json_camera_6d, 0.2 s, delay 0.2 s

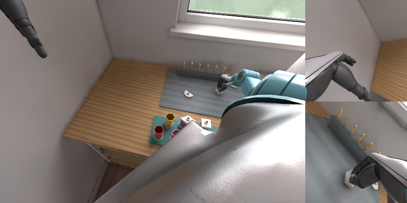R 416 -78 821, 0 59 81, 3 -81 59, 7, tips 15 35 124, 21 59 125, 4 57 125. L -266 -138 299, 0 59 81, 64 62 -45, 96, tips 15 12 123, 21 -106 124, 4 -106 125. Base. Head -40 54. Camera 660, 0 -59 -81
{"right": {"position": [0.416, -0.078, 0.821], "rotation": [-1.000, -0.021, 0.015, 0.025, -0.808, 0.588], "gripper": 0.007, "thumb": [0.015, 0.035, 0.124], "index": [0.021, 0.059, 0.125], "middle": [0.004, 0.057, 0.125]}, "left": {"position": [-0.266, -0.138, 0.299], "rotation": [0.767, -0.518, 0.378, 0.641, 0.619, -0.452], "gripper": 0.096, "thumb": [0.015, 0.012, 0.123], "index": [0.021, -0.106, 0.124], "middle": [0.004, -0.106, 0.125]}, "base": [0.000, 0.000, 0.000], "head": [-0.696, 0.941]}

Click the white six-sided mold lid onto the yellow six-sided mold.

{"right": {"position": [0.343, -0.055, 0.765], "rotation": [-0.916, 0.323, -0.235, -0.400, -0.741, 0.539], "gripper": 0.000, "thumb": [0.016, 0.050, 0.119], "index": [0.020, 0.047, 0.121], "middle": [0.005, 0.051, 0.123]}, "left": {"position": [-0.266, -0.137, 0.298], "rotation": [0.767, -0.519, 0.377, 0.641, 0.620, -0.452], "gripper": 0.096, "thumb": [0.015, 0.012, 0.123], "index": [0.021, -0.106, 0.124], "middle": [0.004, -0.106, 0.125]}, "base": [0.000, 0.000, 0.000], "head": [-0.694, 0.939]}
